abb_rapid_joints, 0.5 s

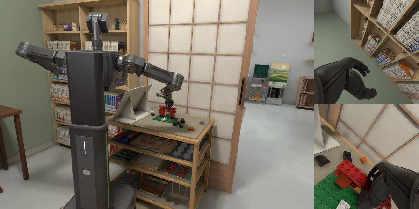R joints 35 68 -61 96 36 -44 61, 510 -389 98, -1 4 -100, 97 -25 -2, 22, tips 14 15 91, 14 61 91, 5 38 53, -8 34 48, -18 35 43. L joints 38 108 -69 117 -15 -54 124, 440 600 346, 54 45 -71, -54 -45 -71, 41, tips 13 -12 104, 20 -66 105, 5 -66 105, -8 -33 55, -18 -33 50. Torso joints 772. Base. Camera -1158 -622 578, 95 19 -25, 20 -98 3
T_ROB_R: MoveAbsJ [34.6,67.5,-61.0,95.9,35.9,-44.0,60.8], vmax, fine, tool0;
T_ROB_R: g_MoveTo 21.9;
T_ROB_R: Set_thumb [14.2,14.7,90.6];
T_ROB_R: Set_index [14.2,60.8,90.8];
T_ROB_R: Set_middle [5.2,37.6,53.2];
T_ROB_R: Set_ring [-7.8,34.4,47.8];
T_ROB_R: Set_little [-18.3,34.7,43.4];
T_ROB_L: MoveAbsJ [37.8,108.0,-68.5,117.4,-14.9,-54.2,124.2], vmax, fine, tool0;
T_ROB_L: g_MoveTo 41.1;
T_ROB_L: Set_thumb [12.5,-12.2,104.5];
T_ROB_L: Set_index [20.2,-65.8,105.4];
T_ROB_L: Set_middle [5.1,-66.1,105.1];
T_ROB_L: Set_ring [-8.2,-33.4,55.3];
T_ROB_L: Set_little [-18.0,-32.5,50.3];
Set_torso [771.6];
Set_base [0.0,0.0,0.0];

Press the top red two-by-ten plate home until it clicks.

T_ROB_R: MoveAbsJ [35.5,69.0,-60.3,99.2,35.2,-47.4,61.4], vmax, fine, tool0;
T_ROB_R: g_MoveTo 20.9;
T_ROB_R: Set_thumb [13.2,15.7,90.6];
T_ROB_R: Set_index [13.2,62.6,91.8];
T_ROB_R: Set_middle [5.2,36.2,62.0];
T_ROB_R: Set_ring [-8.8,33.3,54.9];
T_ROB_R: Set_little [-17.3,32.9,49.7];
T_ROB_L: g_MoveTo 41.2;
T_ROB_L: Set_thumb [12.7,-12.0,104.5];
T_ROB_L: Set_little [-17.4,-32.4,49.8];
Set_base [-0.1,-0.1,0.0];
